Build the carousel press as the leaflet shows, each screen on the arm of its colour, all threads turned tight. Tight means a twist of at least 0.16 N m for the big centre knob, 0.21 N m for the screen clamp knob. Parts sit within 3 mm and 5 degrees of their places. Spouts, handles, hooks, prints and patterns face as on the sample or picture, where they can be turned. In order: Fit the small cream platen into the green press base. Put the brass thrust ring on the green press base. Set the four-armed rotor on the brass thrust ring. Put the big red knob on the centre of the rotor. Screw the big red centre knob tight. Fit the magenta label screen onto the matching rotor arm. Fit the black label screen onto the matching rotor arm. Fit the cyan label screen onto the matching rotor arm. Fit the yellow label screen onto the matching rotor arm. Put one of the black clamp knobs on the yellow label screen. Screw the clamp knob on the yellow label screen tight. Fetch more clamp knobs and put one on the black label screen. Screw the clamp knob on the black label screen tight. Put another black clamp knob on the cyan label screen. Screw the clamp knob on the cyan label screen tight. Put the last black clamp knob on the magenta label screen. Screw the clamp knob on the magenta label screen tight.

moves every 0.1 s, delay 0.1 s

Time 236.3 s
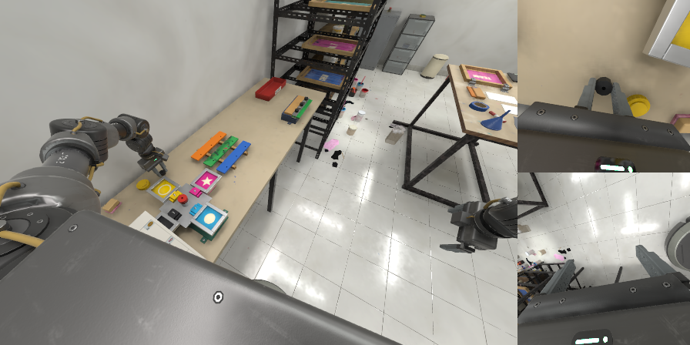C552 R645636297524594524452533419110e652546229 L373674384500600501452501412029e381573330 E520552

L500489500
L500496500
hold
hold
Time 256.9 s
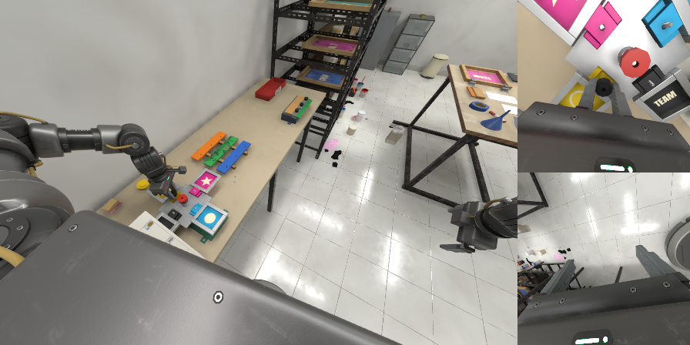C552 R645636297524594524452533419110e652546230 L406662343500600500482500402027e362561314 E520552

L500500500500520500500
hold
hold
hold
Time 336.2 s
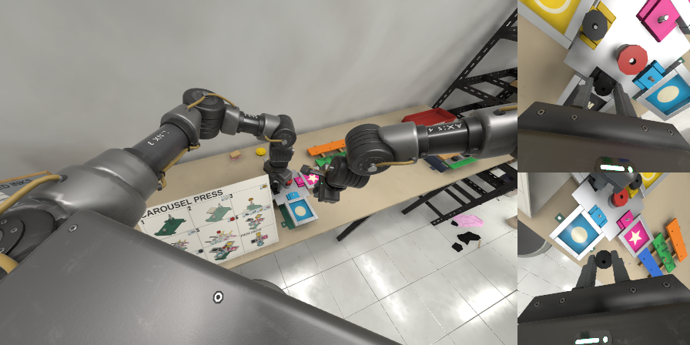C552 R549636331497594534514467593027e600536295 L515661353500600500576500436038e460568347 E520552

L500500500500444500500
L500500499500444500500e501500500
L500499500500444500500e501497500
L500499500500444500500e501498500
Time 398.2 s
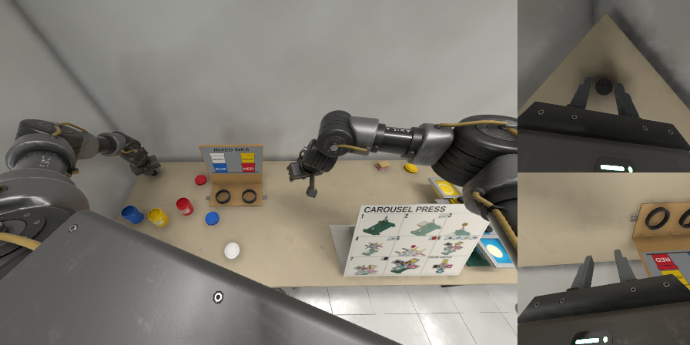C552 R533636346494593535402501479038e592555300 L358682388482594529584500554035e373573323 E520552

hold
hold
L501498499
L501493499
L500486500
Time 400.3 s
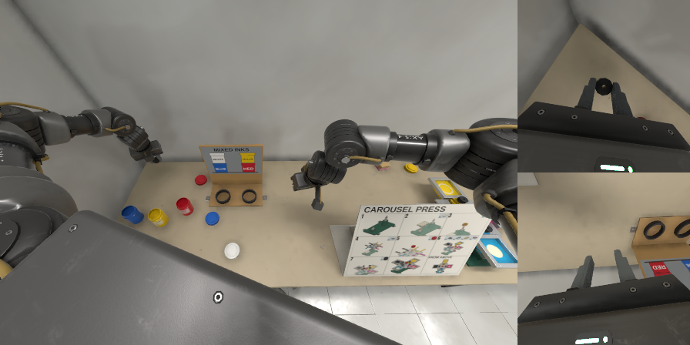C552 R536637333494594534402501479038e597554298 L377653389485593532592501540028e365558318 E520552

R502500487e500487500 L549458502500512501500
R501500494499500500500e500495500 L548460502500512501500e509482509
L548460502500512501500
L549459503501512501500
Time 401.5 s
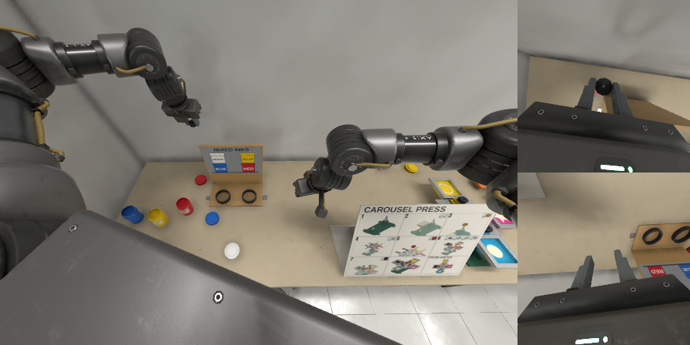C552 R536636330494594533402501479038e597551298 L435603392499589545599506491028e385530332 E520552

L520483501501505500500
R499500500 L509492501
L503498500500501500500
hold
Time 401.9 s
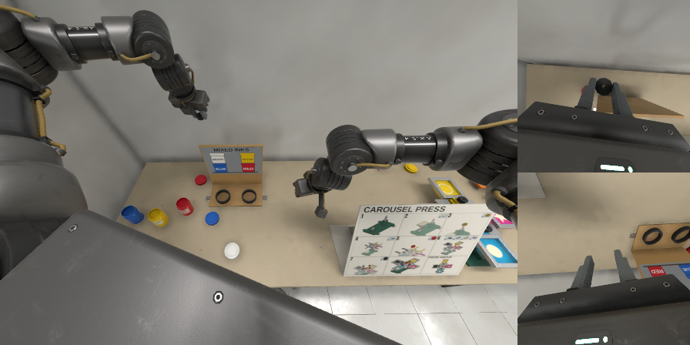C552 R536637330494594533402501479038e597551298 L441599392501589546599506487028e388527333 E520552

hold
hold
B497500497
B489500488
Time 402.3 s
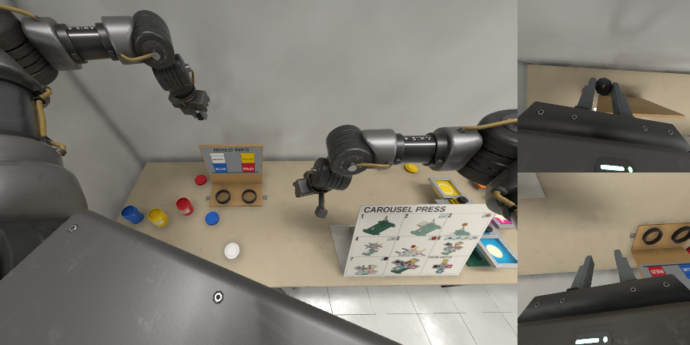C552 R536637330494594533402501479038e597551298 L441599392501589545599506486028e388527333 E520552

L499499499 B477501474
L501497497501500500500 B465501460
R502497494 B454502449
B446503441
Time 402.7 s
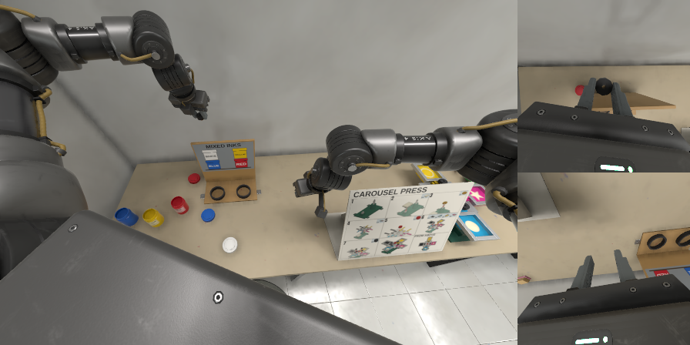C552 R536637329494594533402501479038e597551297 L441599392501589546599506486028e388527332 E520552

R501498496 L501497496 B440504432
B436504428
B434504426
L499501501 B434504425
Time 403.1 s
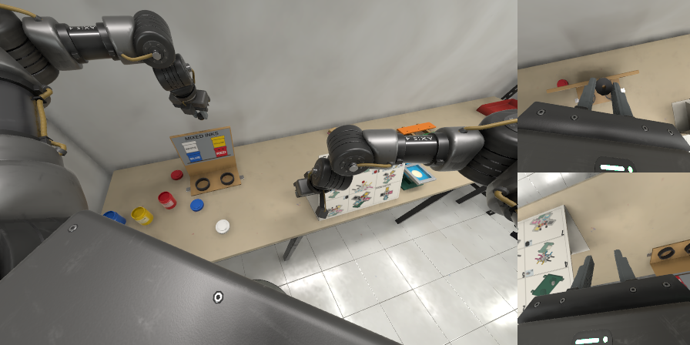C552 R536637330493594533402501479038e596551304 L442598392501589546599506486028e386527334 E520552

L499500499 B437504427
R500500499 B442504434
B449503442
B459502455
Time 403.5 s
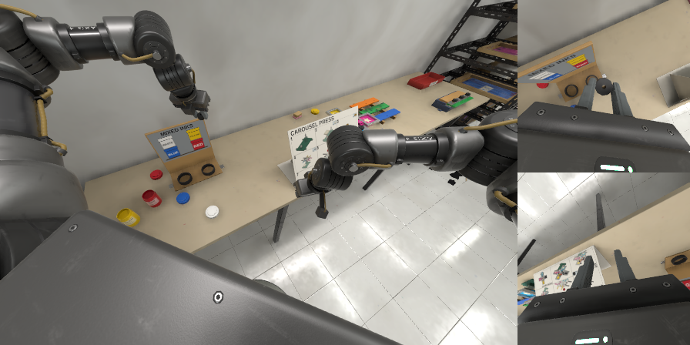C551 R537636330493594533402501479038e597551299 L442598392501589546599506486028e388527335 E520552

R498501504 L497502503 B470501468
B482501481
R498501504 B495501491
L499502503 B507501489
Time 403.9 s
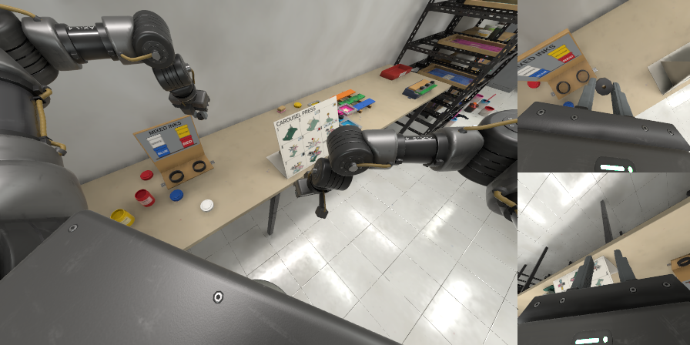C551 R537636330494594533402501479038e598551299 L442598392501589546599506486028e389527334 E520552

L500502503 B518500476
L503502504 B528499459
R505502502 B537499447
L507500503 B545498439
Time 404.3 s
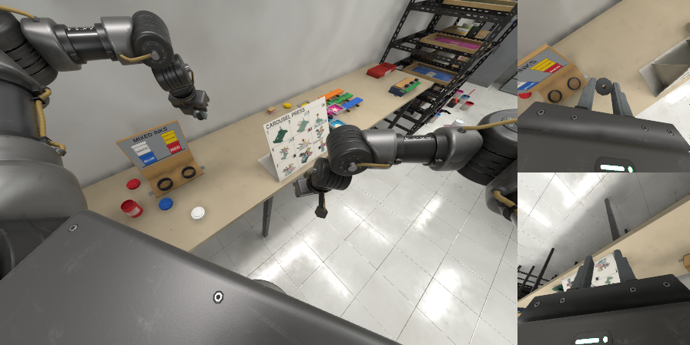C551 R537636330494594533402501479038e597551299 L442599392501589546599506486028e387527330 E520552

B552497429
L503500501 B558496422
B559496422
B561495420
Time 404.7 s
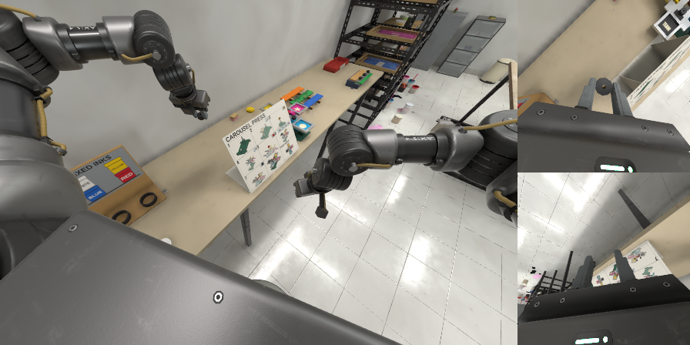C552 R537637330494594533402501479038e598551298 L442599392501589546599506486028e389527333 E520552

R502500499 B558495422
B555496428
B549496437
L498498496 B543497446
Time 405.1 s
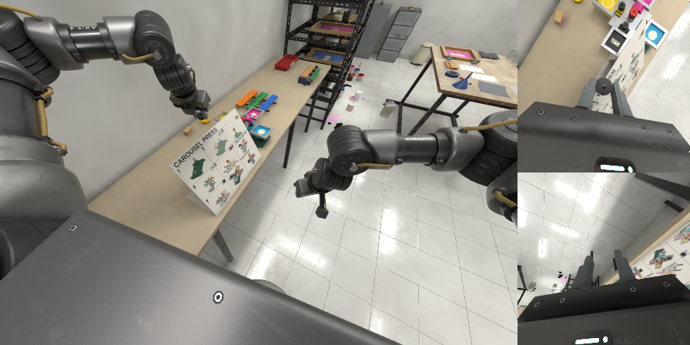C552 R537637329493594533402501479038e597551297 L442599392501589546599506486028e388527332 E520552

B533498458
R498499498 B522498474
R496498497 L496498496 B512499485
R496498497 L495497495 B506499498
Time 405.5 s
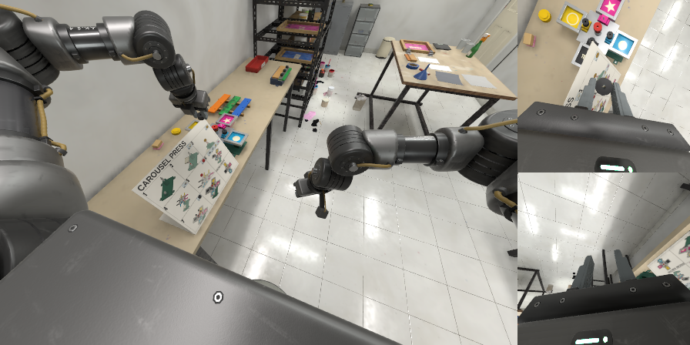C552 R536637329493594533402500479038e597551297 L441599392500589546599507486028e388527332 E520552

B510499504
B520499506
L502502504 B531499510
B540499514
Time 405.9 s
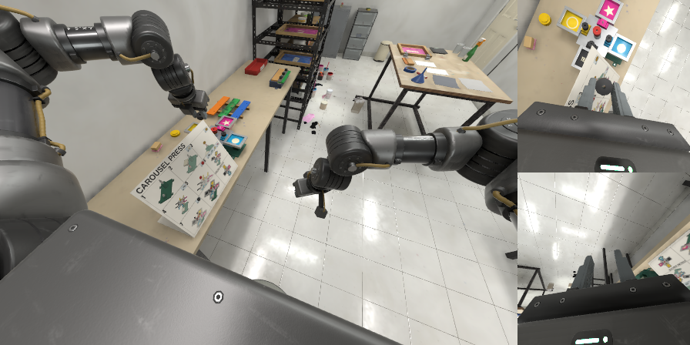C551 R537636331494594534402501479038e598552299 L441598393501588547599506486028e389527334 E520552

B549500517
B556500519
B562501521
L498500499 B565501521
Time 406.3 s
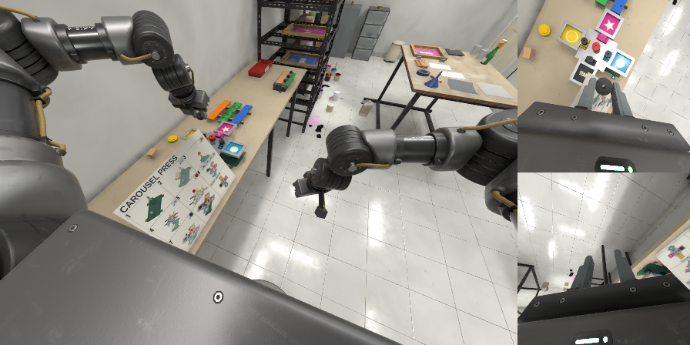C552 R536637330494594533402501479038e596551295 L441599392501589546599506486028e388527331 E520552

B566501521
B568501520
B566501521
B564501520
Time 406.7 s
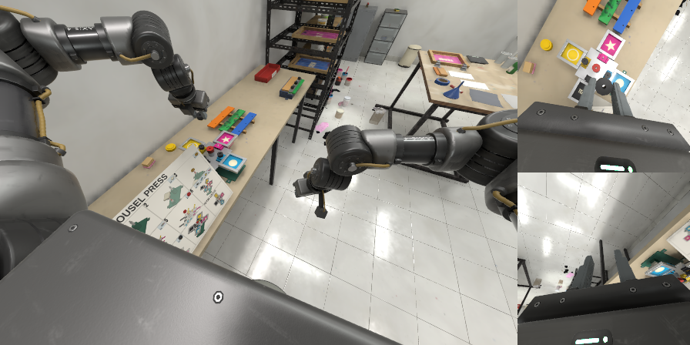C552 R536637330493594533402501479038e597551298 L441599392501589546599506486028e388527333 E520552

B559501519
B553501517
B546501515
B537501512
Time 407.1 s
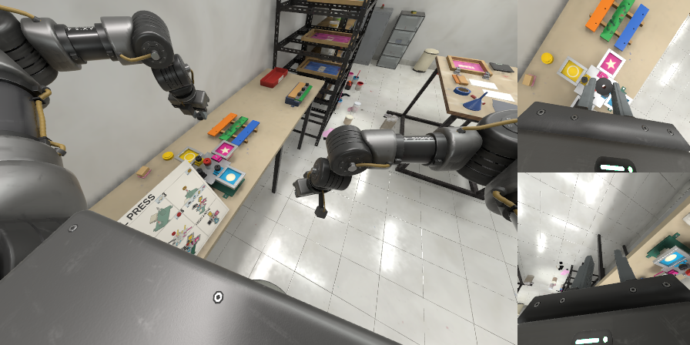C552 R536637330494594533402501479038e597551295 L441599392501589546599506486028e388527330 E520552

B528501509
B518501505
hold
hold
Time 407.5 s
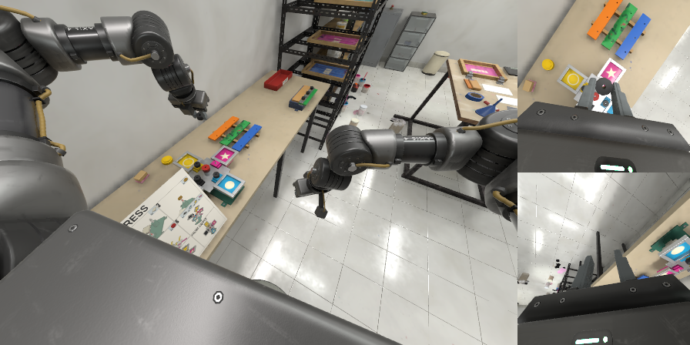C552 R536637329493594533402501479038e597551297 L441599392501589546599506486028e388527332 E520552

hold
hold
L501500501
hold
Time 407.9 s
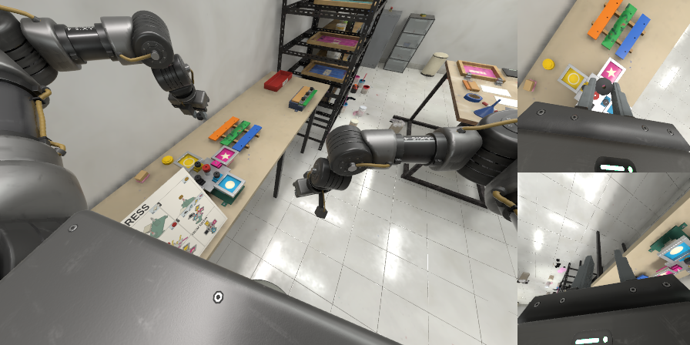C551 R536637330494594533402501479038e597551299 L441598392501589546599506486028e388527334 E520552

hold
hold
hold
L500506498500499500500 B500500500
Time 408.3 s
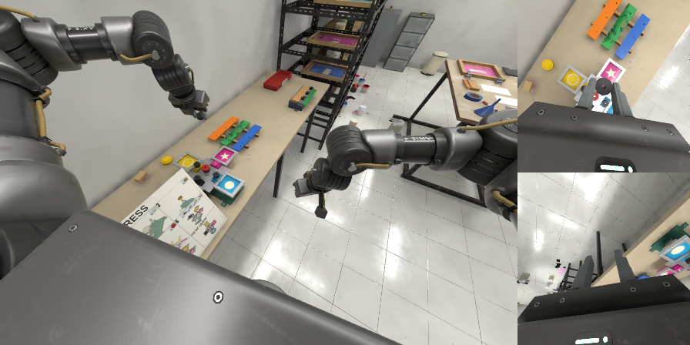C552 R536637330494594533402501479038e597551298 L441599392501589546599506486028e388527333 E520552

L501516499499498499500
L501530500498497498500
L501541499497496497500
L501551497496495497500
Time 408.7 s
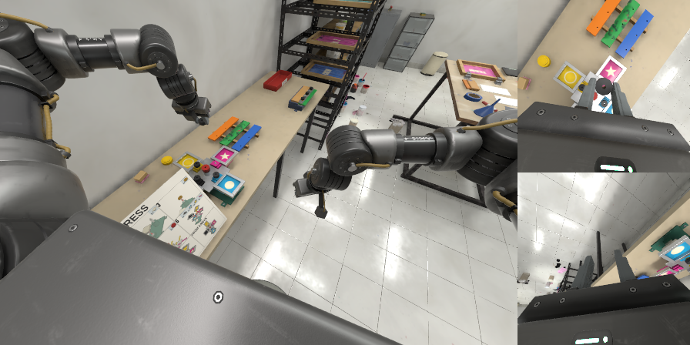C552 R536637330494594533402501479038e597551298 L441607392501590544599504490028e388530334 E520552

L501555496495494497500
L502558496495494497500e509526510
L502556497496494498500
L501553498497493498500
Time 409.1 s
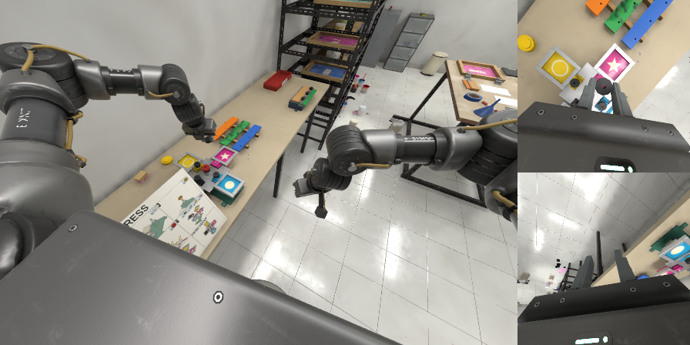C552 R536637330494594533402501479038e597551298 L442630390501592538600500497028e391541338 E520552

L500549498498493499500
L500543498499494500500
L500536498500495500500
L501527499500496500500
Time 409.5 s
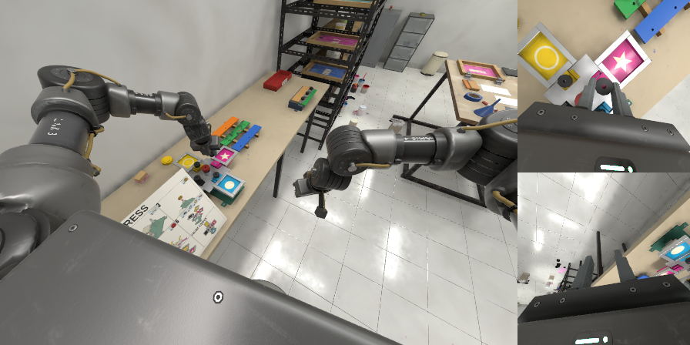C552 R536637330494594533402501479038e597551298 L442651390498594535600499508028e396554342 E520552

L500518499
L500509499
hold
hold
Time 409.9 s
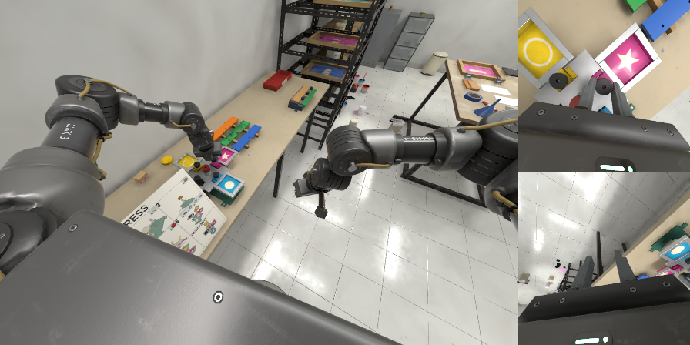C552 R536637330494594533402501479038e597551298 L442656389497594535600499510028e397557342 E520552

hold
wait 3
L501501500
L501503501499501501500
L501505501499502501500
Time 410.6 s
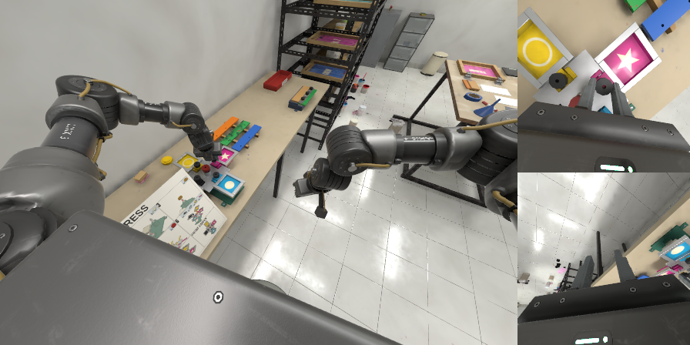C552 R536637330494594533402501479038e597551298 L442656390497594535600500509028e398557342 E520552

L501506501
L501506501500501500500
L500506500
L500505499e503501501
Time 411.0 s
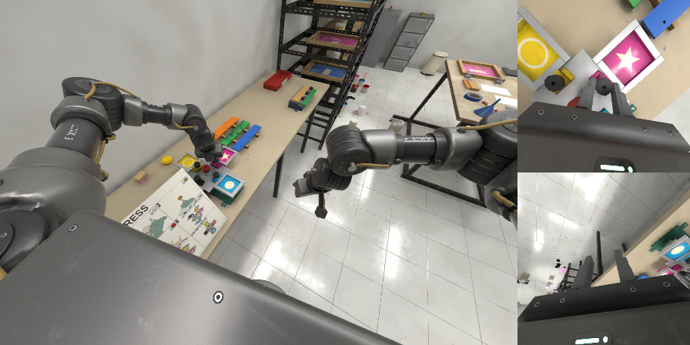C552 R536637330494594533402501479038e597551298 L443659390497594534600500507028e399558343 E520552

L500505499e502500501
hold
hold
hold
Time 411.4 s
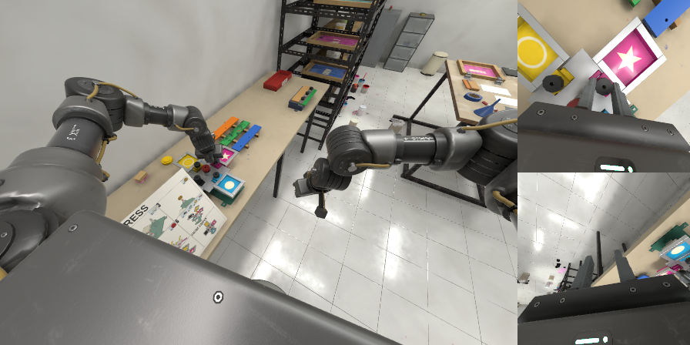C552 R536637330494594533402501479038e597551298 L443660390497594534600500507028e400559343 E520552

hold
hold
L500501500
L500503500
L500504500
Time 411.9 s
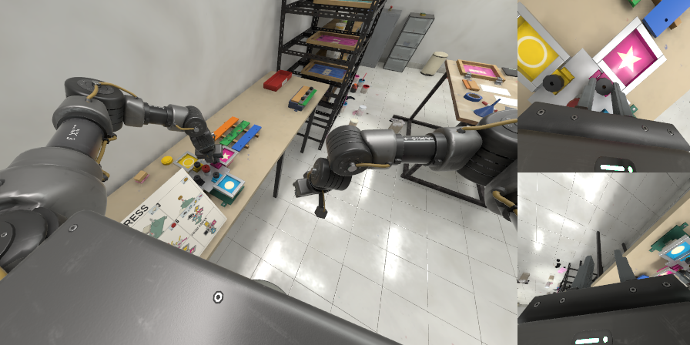C552 R536637330494594533402501479038e597551298 L443660390497594534600500507028e400559343 E520552

hold
hold
hold
L500501500500500500510
L500500500500499500500
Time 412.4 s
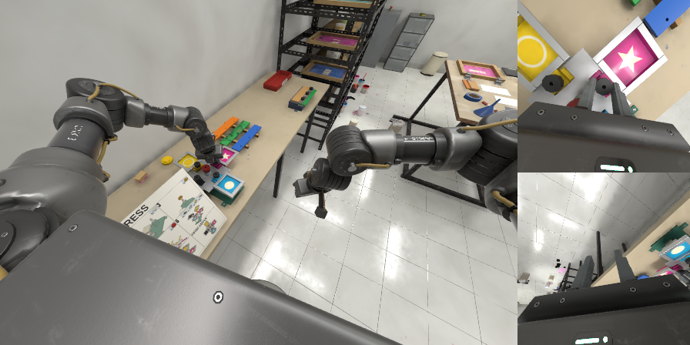C552 R536637330494594533402501479038e597552298 L443661390497594534600500507028e400559343 E520552

L500500500497494498500
L500500500495488496500
L501500500492480494500
L501500499489475493500
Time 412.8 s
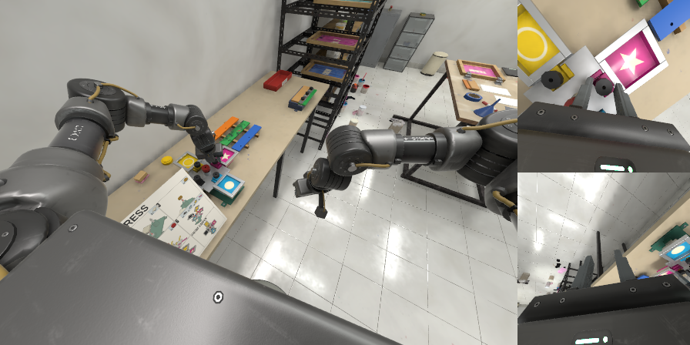C552 R536637330494594533402501479038e597551298 L443661390497595530598497518038e400559343 E520552

L501500499487471492500
L499501499487471493500
L500501499487471495500
L500500500488471497500
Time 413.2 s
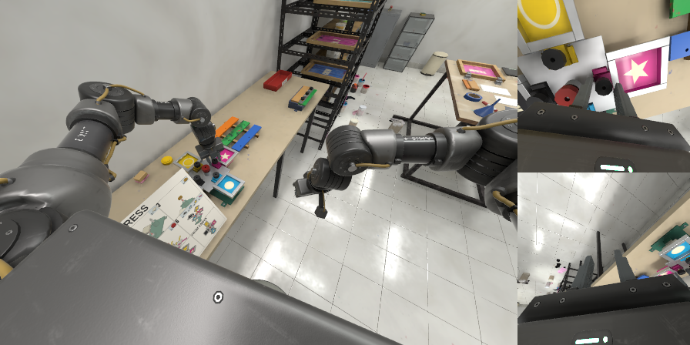C552 R536637330494594533402501479038e597551298 L443661390499599512583494556038e404562345 E520552

L501499500491468498500
L500500499495465498500e507503502
L500500499498459499500
L500499500499454500500
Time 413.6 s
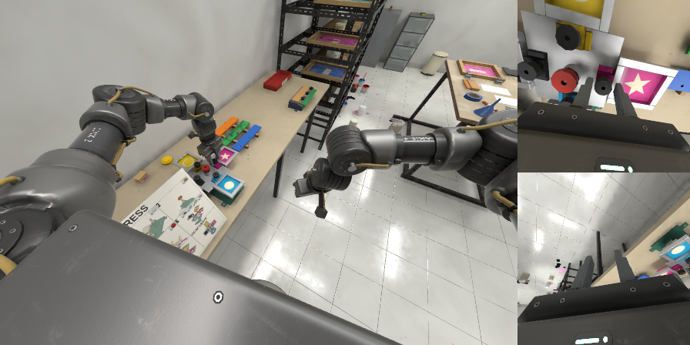C552 R536637330494594533402501479038e597551298 L443661389500600500541500591038e410564346 E520552

L500500500500451500500
L500500500500450500500
L499500500500450500500
L500500500500451500500
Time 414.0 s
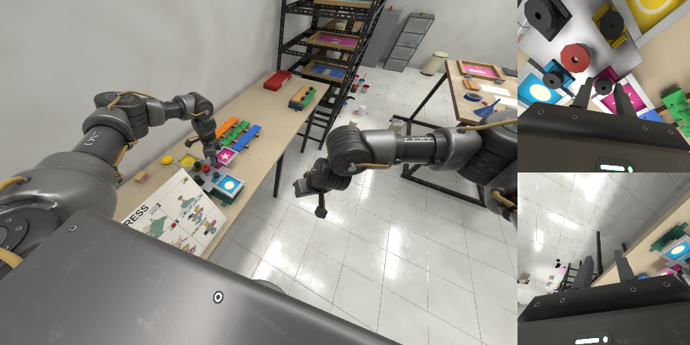C552 R536637330494594533402501479038e597552298 L443661390500600500481500598038e409567346 E520552

L500500499500451500500
L500500500500450500500
L500500500500451500500e499503499
L500500500500452500500e500497501
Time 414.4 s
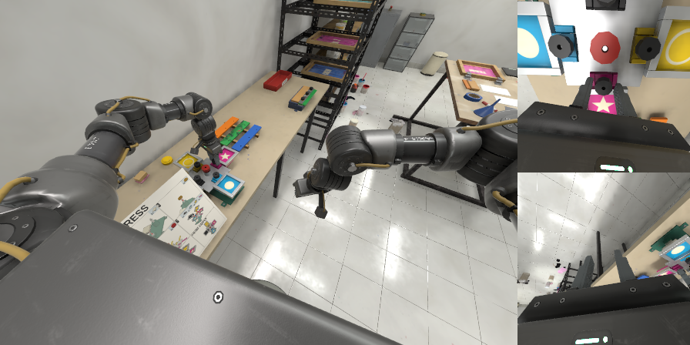C552 R536637330494594533402501479038e597551298 L443661390500600500417500556038e409571345 E520552

L501499500500459500500
L500499500500469500462
L500500499500483500500
L500500499500493500500
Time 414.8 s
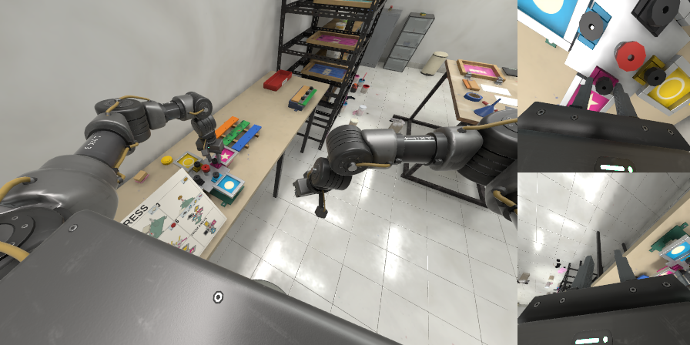C552 R536636330494594533402501479038e597551298 L443661390500600500401500515037e408571345 E520552

hold
hold
hold
L500500500500503500500
L500500500500513500500
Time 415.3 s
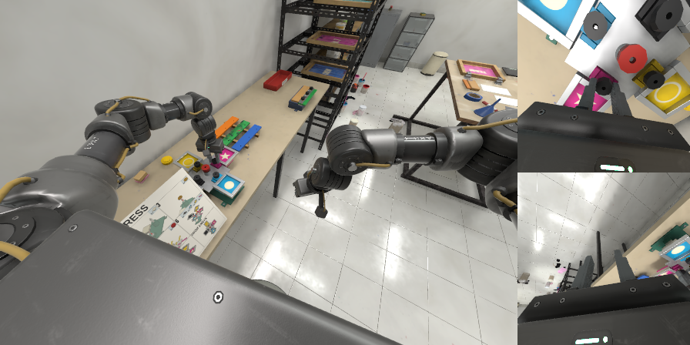C552 R536636330494594533402501479038e597551298 L443661390500600500401500514027e408571345 E520552

L500500500500525500500
L500500500500540500500
L500500500500551500500
L500500500500556500500
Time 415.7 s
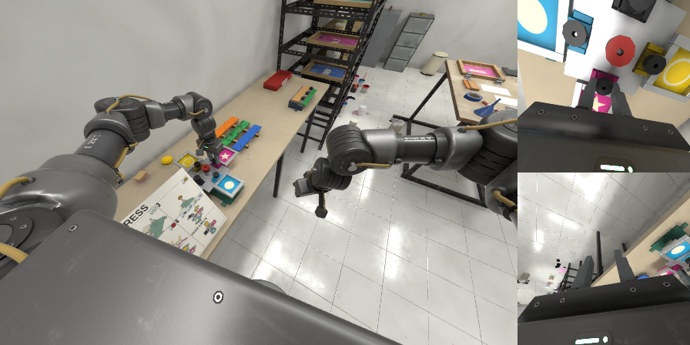C552 R536636330494594533402501479038e597551298 L443661390500600500421500561027e409569345 E520552

L500500500500556500500e503488503
L500500500500556500500
L500500500500558500500
L500500500500557500500
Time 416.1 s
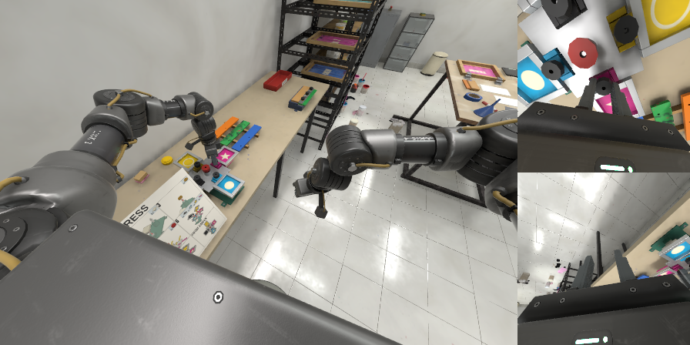C552 R536637330494594533402501479038e597551298 L443661390500600500488500599027e410565346 E520552

L500501501500557500500
L499501501500557500500
L499501501500557500500e505489503
L499501501500557500500
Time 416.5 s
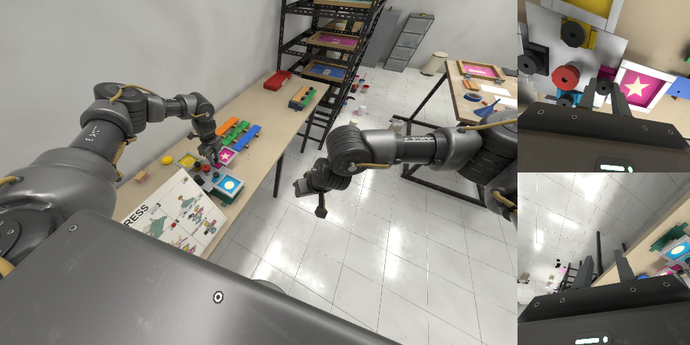C552 R536637330494594533402501479038e597551298 L443661390500600500563500578027e411562347 E520552

L500501501500557500500
L500501501500557500500
L500501501500557500500
L500501501500558500500e504495502
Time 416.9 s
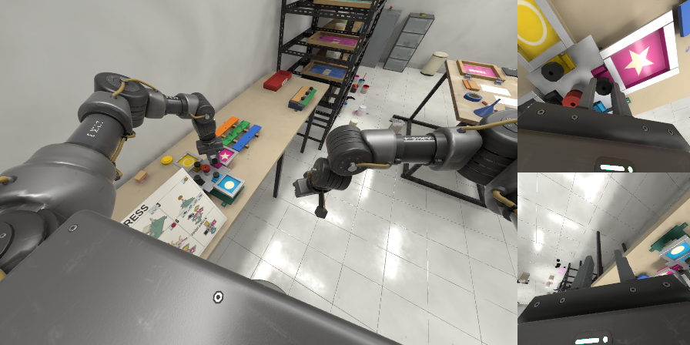C552 R536637330494594533402501479038e597551298 L443661390500600500600500508027e413557348 E520552

L500501501500556500500e501499500
L500501501500557500500e499502499
L500501501500557500500
L500501501500558500500e500502500
